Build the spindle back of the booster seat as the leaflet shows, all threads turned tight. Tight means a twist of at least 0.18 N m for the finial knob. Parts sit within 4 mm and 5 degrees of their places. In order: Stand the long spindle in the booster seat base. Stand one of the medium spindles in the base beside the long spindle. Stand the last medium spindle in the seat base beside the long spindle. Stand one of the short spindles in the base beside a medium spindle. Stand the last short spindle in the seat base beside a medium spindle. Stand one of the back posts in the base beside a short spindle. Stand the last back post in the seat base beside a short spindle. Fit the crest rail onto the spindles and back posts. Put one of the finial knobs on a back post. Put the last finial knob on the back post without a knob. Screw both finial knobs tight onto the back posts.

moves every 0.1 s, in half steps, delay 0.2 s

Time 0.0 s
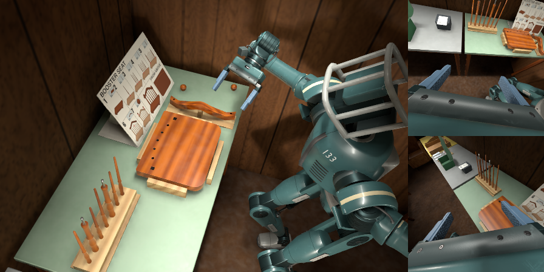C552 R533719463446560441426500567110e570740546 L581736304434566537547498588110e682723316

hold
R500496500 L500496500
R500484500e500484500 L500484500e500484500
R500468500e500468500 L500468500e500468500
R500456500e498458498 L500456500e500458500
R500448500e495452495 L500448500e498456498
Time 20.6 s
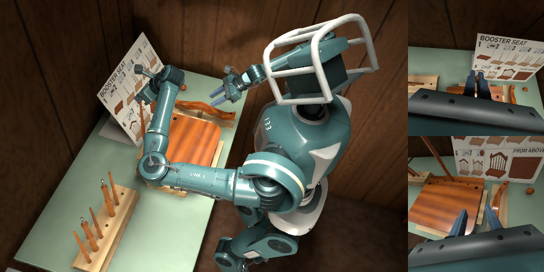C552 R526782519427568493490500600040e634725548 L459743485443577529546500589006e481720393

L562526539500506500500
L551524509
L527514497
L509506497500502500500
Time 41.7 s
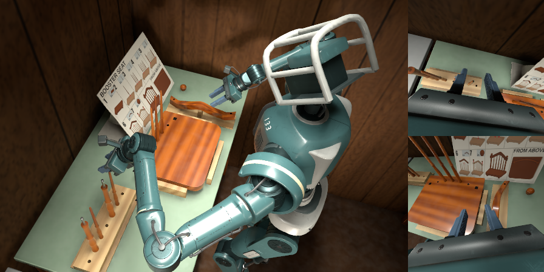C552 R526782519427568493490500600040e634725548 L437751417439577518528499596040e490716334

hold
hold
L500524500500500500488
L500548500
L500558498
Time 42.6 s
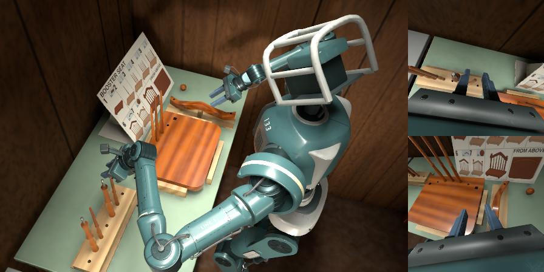C552 R526782519427568493490500600040e634725548 L437763417439577518528500596028e491721333

hold
hold
L500500500500500500472
hold
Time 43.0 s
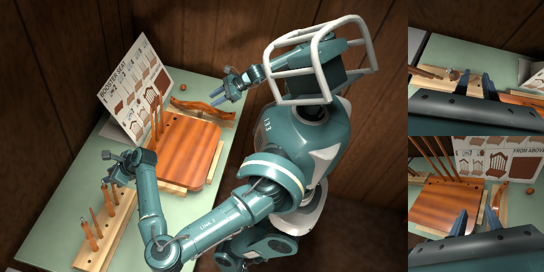C552 R526782519427568493490500600040e634725548 L437769417438577518528500596028e491723334

hold
hold
hold
hold
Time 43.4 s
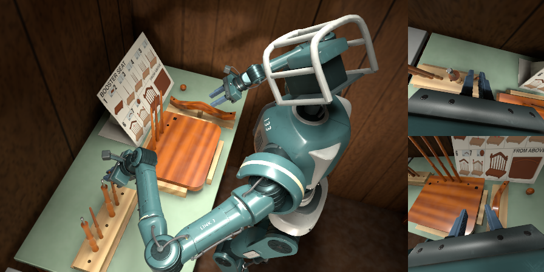C552 R526782519427568493490500600040e634725548 L437769417438577518528500596008e491723334

hold
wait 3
L500466500
L502434502
L504416511e491468506
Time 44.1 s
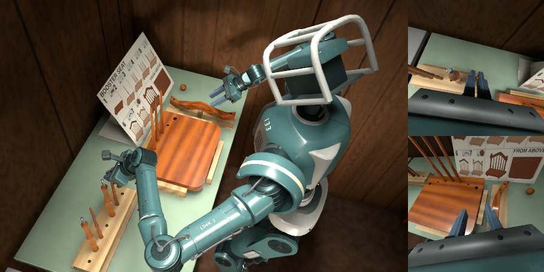C552 R526782519427568493490500600040e634725548 L437769417439577518528499596006e491723333

L510420526500502500500
L519440562500504500500
L530466597500506500500
L533482622500508500500
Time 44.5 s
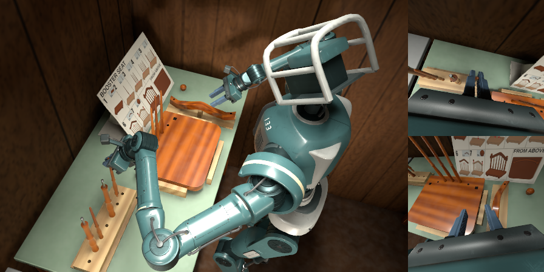C552 R526782519427568493490500600040e634725548 L439752421439577519529499596006e489717335

L536492630500508500500
L536494630500510500500e473496617
L534492630502510500500e484490615
L534490632502512500500
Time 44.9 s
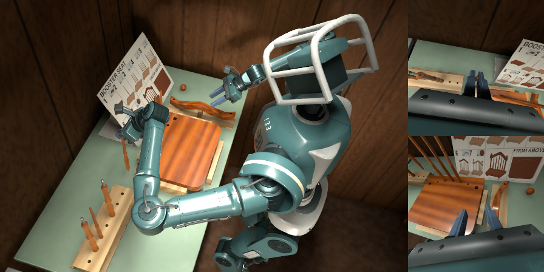C552 R526782519427568493490500600040e634725548 L447748448440577522535500594006e480718357

L535490634500512500500
L538490633500512500500
L542488629502512502500
L551492625502510502500
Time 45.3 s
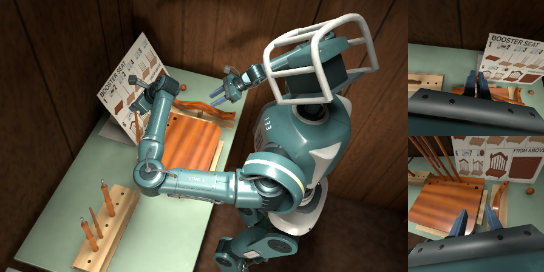C552 R526782519427568493490500600040e634725548 L454746477442577527542500591006e479716384

L560500618502510500500
L573514590502508500500
L583528559500508500500
L567538526500506500500
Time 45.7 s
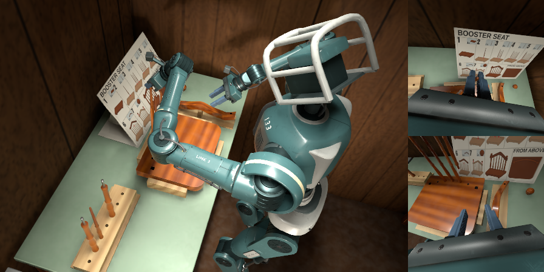C552 R526782519427568493490500600040e634725548 L467745503444577532549500587006e486714409

L542540503
L519526495
L505508497
L500502500
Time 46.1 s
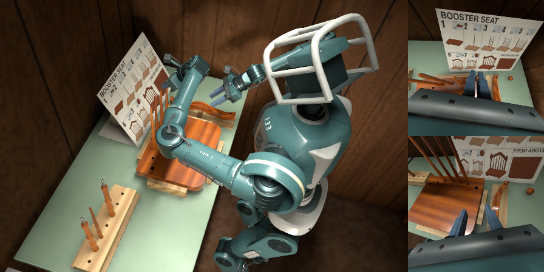C552 R526782519427568493490500600040e634725548 L480753508445576534552500586006e491717417

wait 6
L500502500
L500506500
L500510502
L500512502
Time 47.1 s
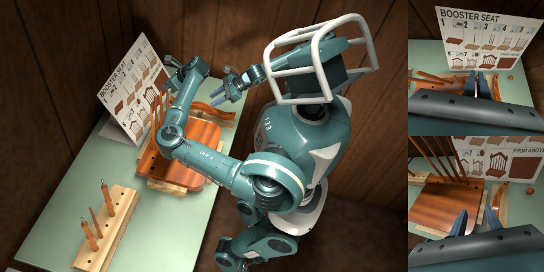C552 R526782519427568493490500600040e634725548 L480753508445576533552500586006e491718417

L502512500
L500510500
L500510500
L500510500
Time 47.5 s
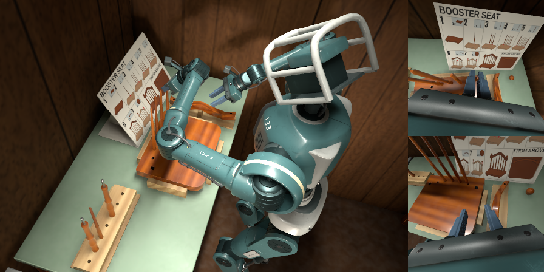C552 R526782519427568493490500600040e634725548 L480756508445576533552500586006e491719417

L500512500
L500516500
L500516500
L500518500
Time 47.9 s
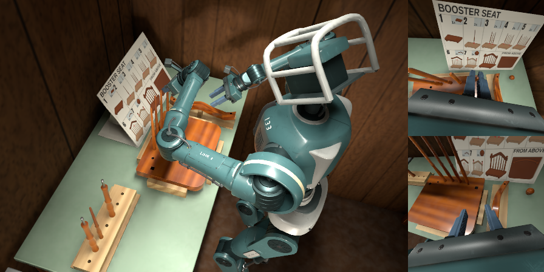C552 R526782519427568493490500600040e634725548 L480757508445576534552500586006e491720417

L498520500
L498522500
L498522500
L498522500
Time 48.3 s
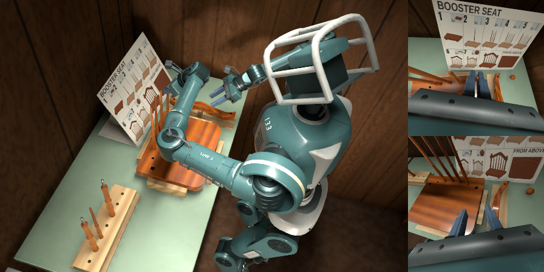C552 R526782519427568493490500600040e634725548 L480759508445576534552500586006e491721417

L498522500
L498520500
L498522500
L498528500
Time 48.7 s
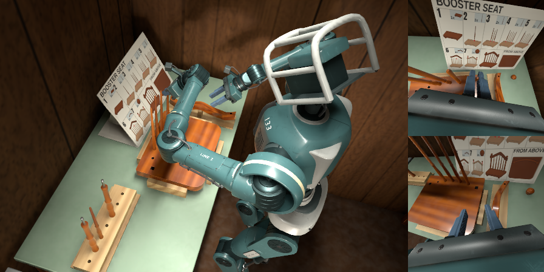C552 R526782519427568493490500600040e634725548 L480762508445576534552499586006e492722417

L498532500
L498502502
hold
hold
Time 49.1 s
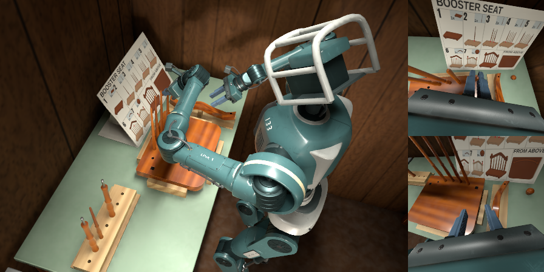C552 R527782519426567493490499599040e634725548 L480761508444575534552499586006e492723417

hold
hold
hold
L500502498500500500516
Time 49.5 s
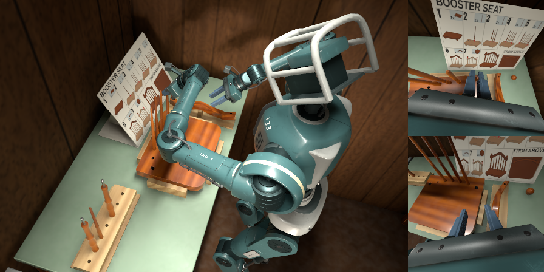C552 R526782519427568493490500600040e634725548 L480762509445576534552500586006e492722417

hold
hold
hold
hold
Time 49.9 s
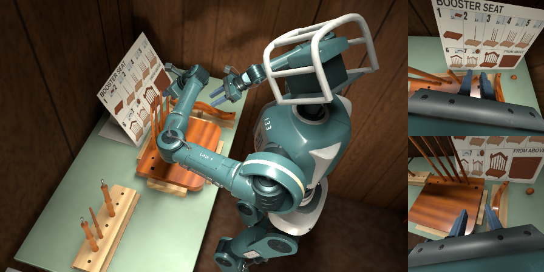C552 R526782519427568493490500600040e634725548 L480762508444576534552500586022e491722416

hold
L507470495
L516438489500500500518
L522418478
L523412463500498498500
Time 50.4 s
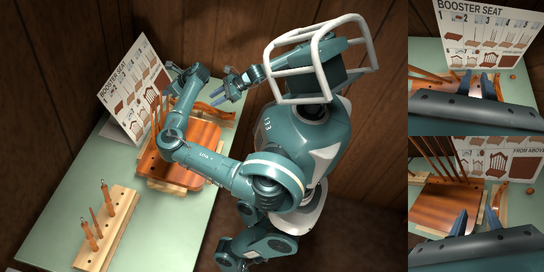C552 R526782519427568493490500600040e634725548 L481757508445576534552499586022e491721416

L505432438500496498500
L485458410498494500500
L462480392498492500500
L449492383500492500500
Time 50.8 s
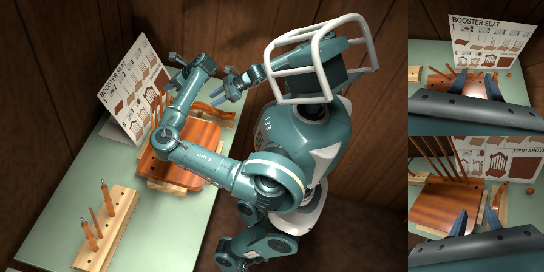C552 R526782519427567493490500599040e634725548 L483741497445576533550499587040e487714411

L444502380500492500500
L440504380498492500500
L438508381498492500500
L439510384500492500500
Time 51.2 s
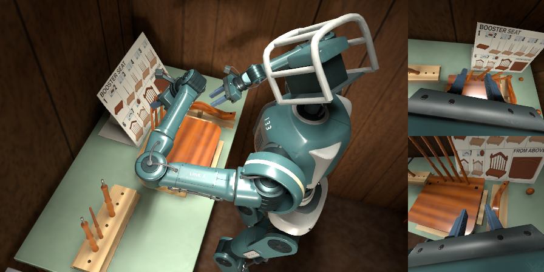C552 R526782519427568493490500599040e634725548 L473739472443576530545499589040e480714389

L438510381500490500500
L438512381498490500500
L441514384498492500500
L441516384498492500500
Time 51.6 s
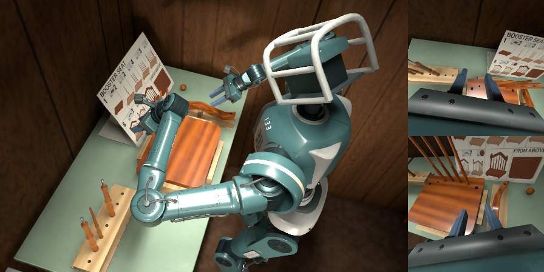C552 R526782519427568493490500599040e634725548 L459741446441576526539499592040e479716362

L441516384500492500500e549494393
L443518384500492500500e556490400
L443518386500492500500e558490411
L443520386500494500500e558486425
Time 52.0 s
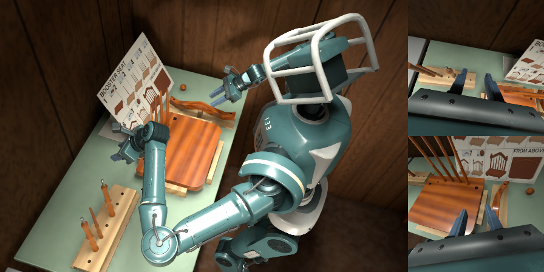C552 R526782519427568493490500599040e634725548 L446745420440577522534499594040e488717337

L444520389500494500500
L447518395500494500500
L456518413
L468514438
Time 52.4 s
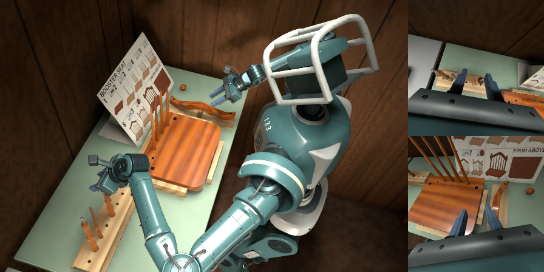C552 R526782519427568493490500600040e634725548 L433749395439577520529499596040e501714320

L485506469498498500500
hold
L500500500500500500500
hold
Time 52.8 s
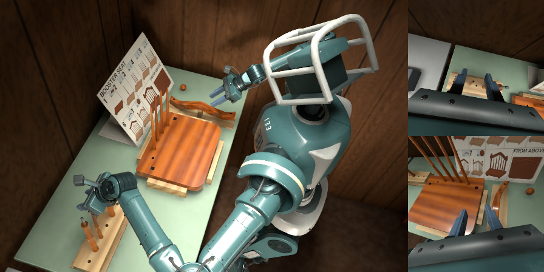C552 R526782519427568493490500600040e634725548 L428751384439577518528499596040e507713314

hold
hold
L500500502
hold
hold
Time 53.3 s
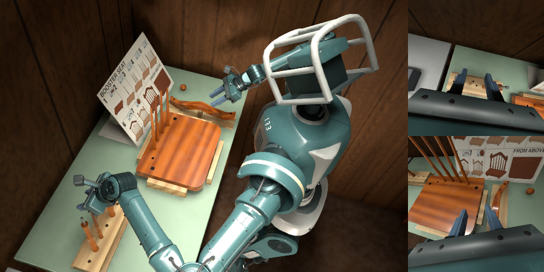C552 R526782519427568493490500600040e634725548 L428751384439577518528499596040e508713314

hold
L500524500500500500488
L502548498
L500558498500498500500
L500558500
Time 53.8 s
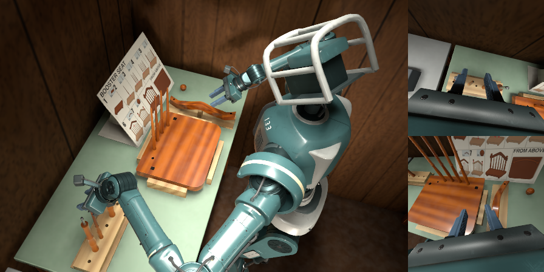C552 R526782519427568493490500600040e634725548 L428753384439577518528499596034e507713314

L500554500
L500544500
L500526500
hold
